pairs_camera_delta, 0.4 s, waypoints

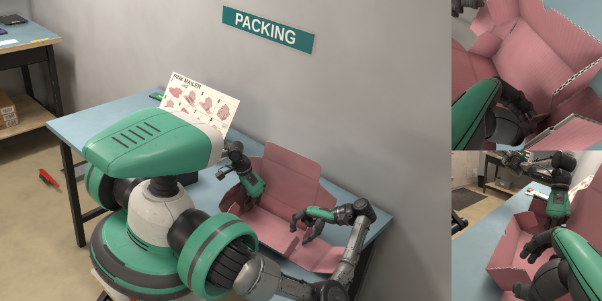R 240 270 1369, -50 78 38, -66 -62 42, 36, tips 15 21 125, 24 72 125, 6 72 125, -10 40 66, -22 40 59. L 82 189 1577, -11 61 79, -74 -58 34, 0, tips 15 -38 124, 23 -51 124, 4 -51 125, -10 -43 56, -22 -42 51. Base. Camera 1911, 6 -84 -54

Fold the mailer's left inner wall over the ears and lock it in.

R: position x=-6 y=+24 z=+18 rotation rx=-0.4 ry=-0.3 rz=+0.2 grip=-1 thumb thumb_x=+0 thumb_y=+0 thumb_z=+0 index index_x=-1 index_y=+0 index_z=+0 middle middle_x=+0 middle_y=+0 middle_z=+0 ring ring_x=+0 ring_y=+0 ring_z=+0 little little_x=+1 little_y=-1 little_z=+1 | L: position x=-1 y=+5 z=+4 rotation rx=+0.3 ry=-0.7 rz=+0.9 thumb thumb_x=-1 thumb_y=-26 thumb_z=-11 index index_x=-2 index_y=+8 index_z=-4 middle middle_x=+1 middle_y=+11 middle_z=-6 ring ring_x=+1 ring_y=+1 ring_z=+1 little little_x=+1 little_y=+1 little_z=+0 | base forward=+0 left=+0 turn_left=+0.0
